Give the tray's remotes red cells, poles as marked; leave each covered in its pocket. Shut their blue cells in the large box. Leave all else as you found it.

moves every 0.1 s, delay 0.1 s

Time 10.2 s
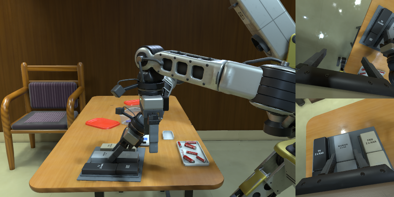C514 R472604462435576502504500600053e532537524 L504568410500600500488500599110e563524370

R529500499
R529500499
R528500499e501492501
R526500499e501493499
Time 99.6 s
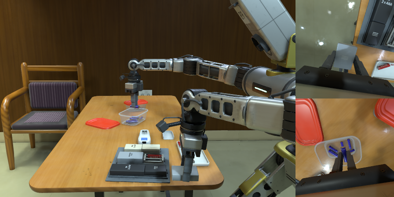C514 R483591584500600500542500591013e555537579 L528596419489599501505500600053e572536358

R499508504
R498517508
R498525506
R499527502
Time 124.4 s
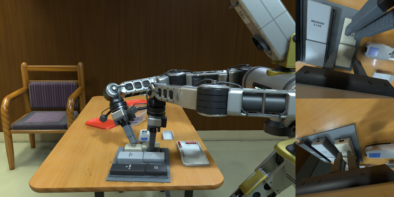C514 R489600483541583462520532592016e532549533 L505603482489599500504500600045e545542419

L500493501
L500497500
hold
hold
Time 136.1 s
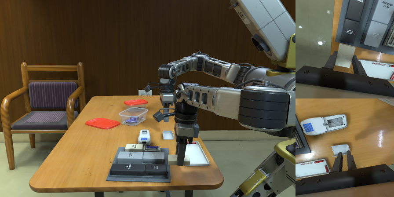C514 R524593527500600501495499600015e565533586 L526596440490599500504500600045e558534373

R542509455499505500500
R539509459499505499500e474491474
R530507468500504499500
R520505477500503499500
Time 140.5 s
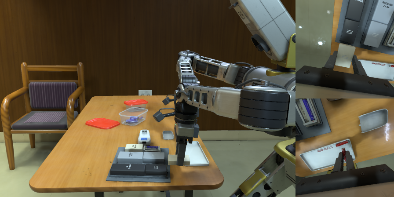C514 R538599498500600500505500600009e548530569 L526596440490599500504500600045e558534373

R454490485
R454494485500499500500
R462498488
R473500491500499501500
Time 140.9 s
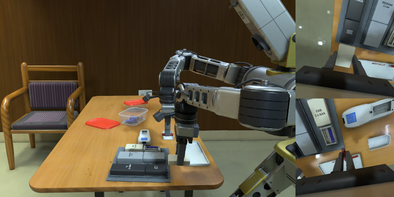C514 R519594491501600500504500600009e542528560 L526596440490599500504500600045e558534373

R485500495
hold
hold
hold
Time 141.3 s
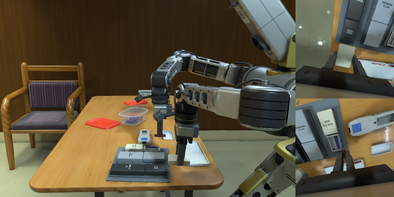C514 R513595489500600500503500600009e540529555 L526596440490599500504500600045e558534373

hold
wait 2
R496502496500500503500
R490504491500500508500
R483507484501501513500
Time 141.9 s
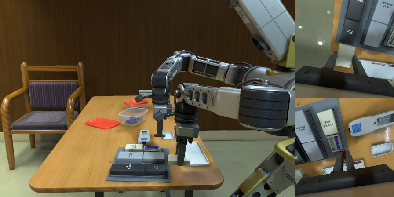C514 R512595488496600500503500600009e539529554 L526596440490599500504500600045e558534373

R479508480501501516500
R481510482500500515500
R487511487500500511500
R493512494
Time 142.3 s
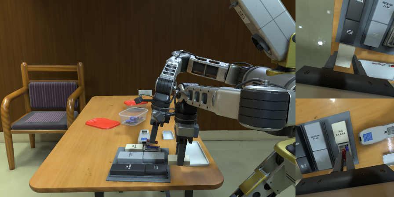C514 R505598481477597501504500600009e537529548 L526596440490599500504500600045e558534373

R498511498500500502500
R501507500e500499499
R503504500
R504501500
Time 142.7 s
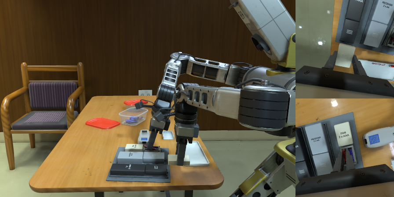C514 R503603479472596501504500600009e536530546 L526596440490599500504500600045e558534373

R505500500
R505500500500500497500
R504501500500500493500
R502502500499500489500
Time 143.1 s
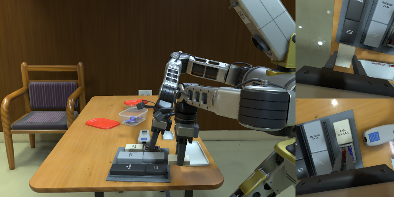C514 R505603479475597501504500600009e536530546 L526596440490599500504500600045e558534373

R502503500499500487500
R501504500500500486500
R501504500500500486497
R501504500500500491500
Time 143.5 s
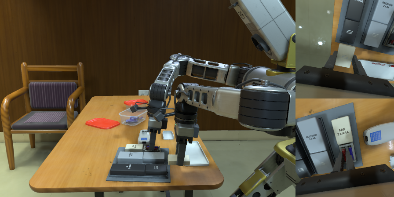C514 R505604479491600500504500600009e535532545 L526596440490599500504500600045e558534373

R501504501500500495500
hold
hold
hold
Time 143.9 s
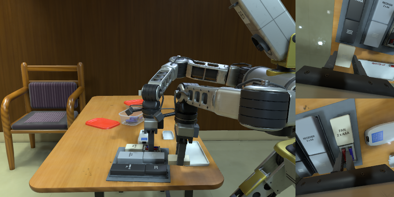C514 R505605479500600500504500600009e534534544 L526596440490599500504500600045e558534373

hold
R501502500500500500503
R501501499
hold
hold
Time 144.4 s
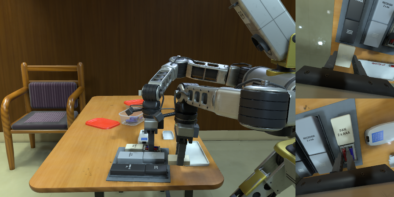C514 R505605479499600500504500600012e534534544 L526596440490599500504500600045e558534373

hold
hold
hold
hold
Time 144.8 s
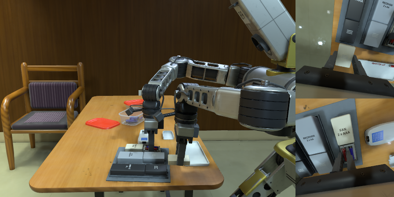C514 R505605479500600500504500600012e534534543 L526596440490599500504500600045e558534373

R500497500
R500493500
R500491500
R500493501
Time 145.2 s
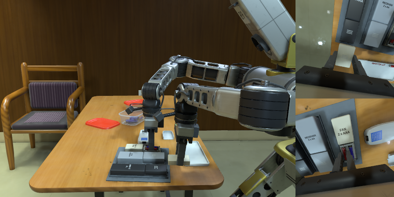C514 R505603479500600500504500600012e535534544 L526596440490599500504500600045e558534373

R500496505
R501500509
R500504508
R500506503
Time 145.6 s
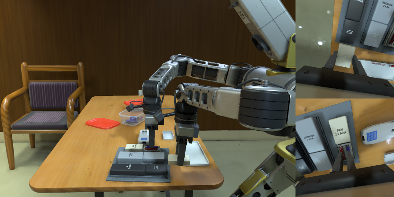C514 R505602482500600500504500600012e535533546 L526596440490599500504500600045e558534373

R500506500
R500505500
hold
hold
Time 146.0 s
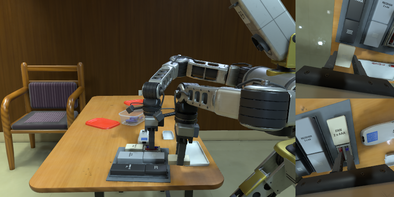C514 R505603482500600500504500600012e535534546 L527596440489599500504500600045e558534373

hold
hold
hold
hold
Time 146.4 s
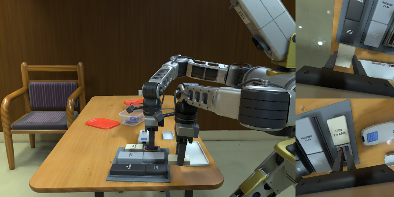C514 R505603482500600500504500600012e535534546 L527596440489599500504500600045e558534373

hold
R500500500
R500496501
R502495506
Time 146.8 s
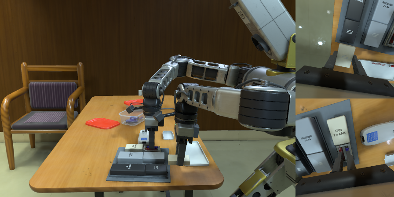C514 R505603482500600500504500600012e535534546 L526596440490599500504500600045e558534373

R503497510
R502502508
R500505502
R500507500
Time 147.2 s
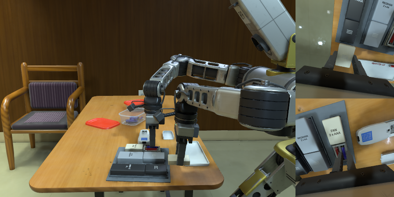C514 R506603485500600500504500600012e536533549 L526596440490599500504500600045e558534373

R500507500
R500506500
hold
R500505501
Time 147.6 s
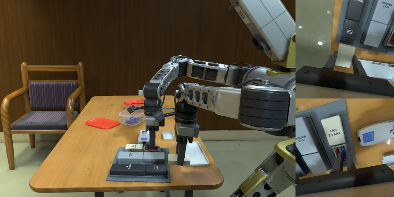C514 R506604485499600499504501600012e536534549 L527596440489599500504500600045e558534373

hold
hold
hold
R500504501501500499496
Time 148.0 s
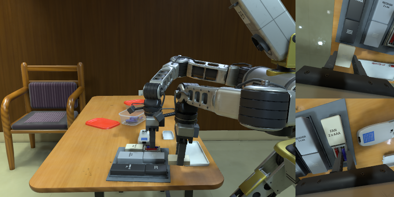C514 R506605485499600499504501600012e536534549 L527596440489599500504500600045e558534373

hold
R500504501501500500497
hold
R500504500500500500497
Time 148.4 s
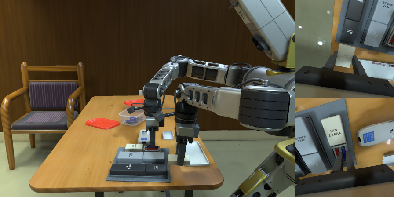C514 R506605485500600500504500600010e536534549 L527596440489599500504500600045e558534373

hold
R500504500500500500497
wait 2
R499503500500500497500
R498501500500500493500
R497500500500500489500
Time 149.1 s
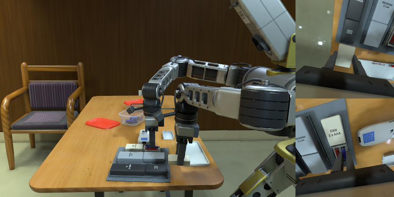C514 R506604485505600499504500600010e536535548 L527596440489599500504500600045e558534373

R498499500500500486500
R498499500499500484500
R499499500499500484500
R500498500499500488500
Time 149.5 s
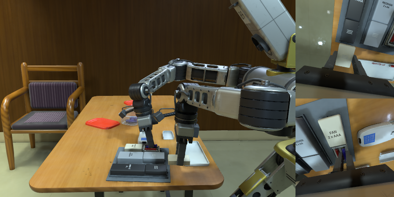C514 R505603485524597499504500600010e534538544 L527596440489599500504500600045e558534373

R502497499500500492500
R504494499500500497500
R504491500500500501500
R503487503500499503500
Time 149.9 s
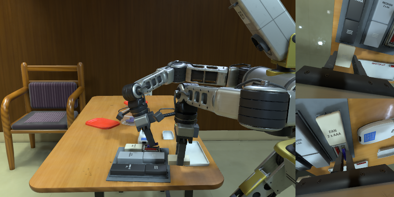C514 R507601485533594498505500600010e533538541 L526596440490599500504500600045e558534373

R500484506500499503500
R495484519500498503500
R490487532499497504500
R487489541499496505500e512490529
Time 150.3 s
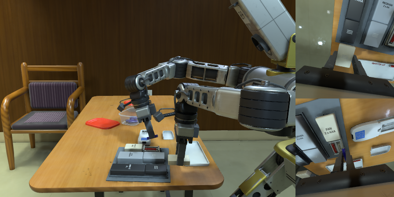C514 R506595490529596499502500600010e535535545 L526596440490599500504500600045e558534373

R486488546499495505500
R485489547499495505500
R485491547499496505500
R485493548500495506500
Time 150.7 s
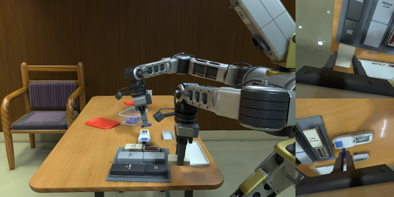C514 R499590510521598499495502600010e540532558 L526596440490599500504500600045e558534373

R485494548500495506500
R485497548500495505500
R485499548500495505500
R485501548500495506500
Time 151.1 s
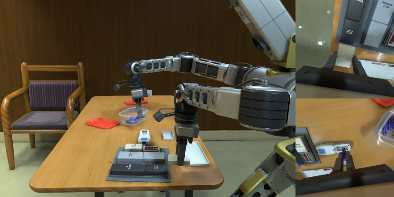C514 R492588532513599500487502599010e547532568 L526596440490599500504500600045e558534373

R485503548500495506500
R485505548500495506500e512502513
R486506546500496505500e510502510
R489505538500496504500e507504507
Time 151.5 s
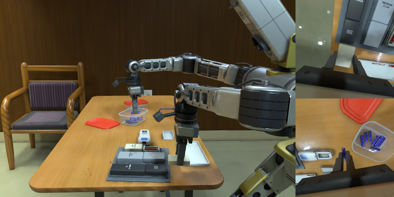C514 R486590553504600499479501598010e552534575 L526596440490599500504500600045e558534373

R492504527501497503500e504503504
R495502514501499502500
hold
hold
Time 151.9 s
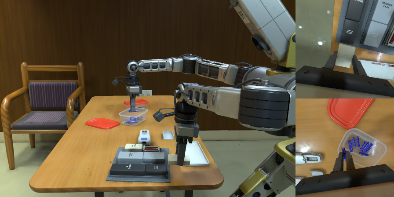C514 R483591563500600500476500597010e553535577 L526596440490599500504500600045e558534373

R500500500
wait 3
R499507504
R498516508
R498523507
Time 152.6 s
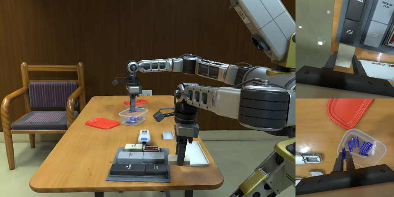C514 R482592564500600500476500597010e553536577 L527596440490599500504500600045e558534373

R499526502500499501500
R500521500
R501514500500500500500
R500508500
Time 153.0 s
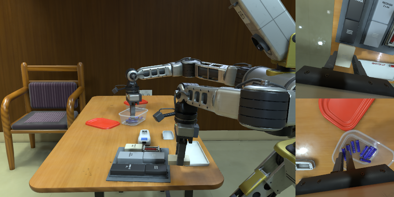C514 R482602565500600500475500597010e553540577 L526596440490599500504500600045e558534373

R499504500
hold
hold
R500500500500500500505
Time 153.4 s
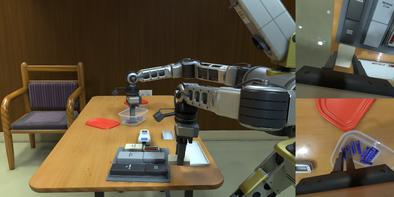C514 R482604565500600500476500597010e553540577 L526596440490599500504500600045e558534373

hold
hold
hold
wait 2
R500487500
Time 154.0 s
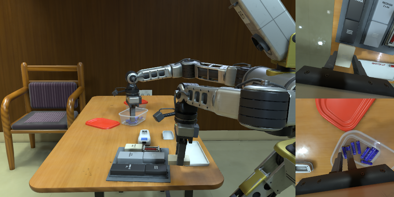C514 R482604565500600500476500597015e553540577 L526596440490599500504500600045e558534373

R501474499
R502473498500499500500
R504479495500497500500
R512486484500490500500
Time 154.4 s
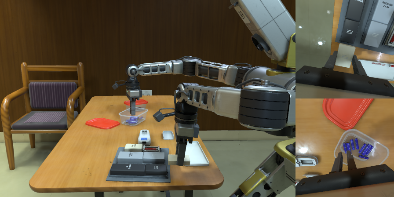C514 R483595565500600500475500597015e554538577 L526596440490599500504500600045e558534373

R522491472500483500500
R530493461500476500500
R535493453500472500500e512494509
R539495450500470499500e509494506
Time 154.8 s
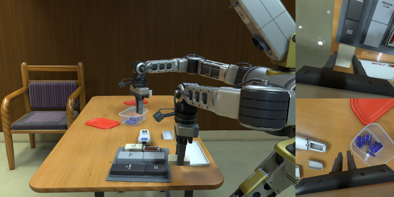C514 R493591551499600500448499585015e558536581 L526596440490599500504500600045e558534373

R539498450499469499500e503498502
R539502450499469499500e499498499
R540505449500469499500
R539508449500469499500
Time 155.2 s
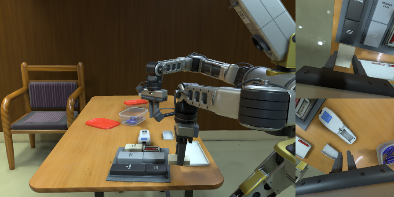C514 R510590529499600500415499553015e560534583 L526596440490599500504500600045e558534373

R538511450499470499500
R537513452499471499500
R535513456499473499500
R527511465499479499500e482498479
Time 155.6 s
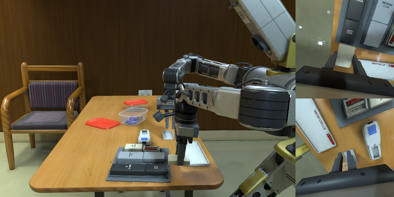C514 R527595508500600500401500510015e553534577 L526596440490599500504500600045e558534373

R518508476499486500500
R509504488500493500500
hold
hold
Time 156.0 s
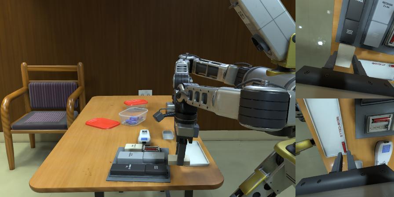C514 R534598499500600500400500492015e548533570 L526596440490599500504500600045e558534373

R500500500
hold
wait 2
R500505498
R501510495
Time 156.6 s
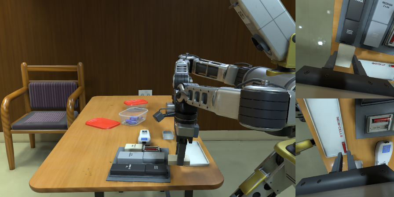C514 R534599499500600500400500492015e547534569 L526596440490599500504500600045e558534373

R501515494
R500517495
R500514498
R500509500
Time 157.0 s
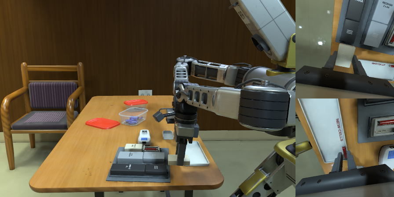C514 R534605497500600500400500492015e545536567 L526596440490599500504500600045e558534373

R501505500
R503502500
R505500500
R505500501
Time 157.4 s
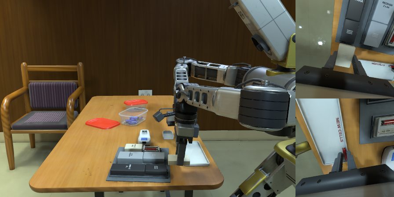C514 R535606497500600500400500492015e545537567 L526596440490599500504500600045e558534373

R505500501
R505500500
R503501500
hold
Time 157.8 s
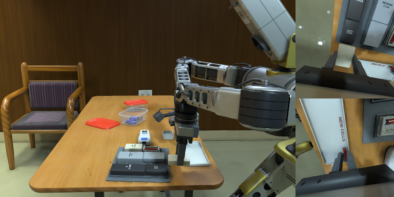C514 R537606497500600500400500492015e545538568 L526596440490599500504500600045e558534373

R501503500
R501504500
hold
hold
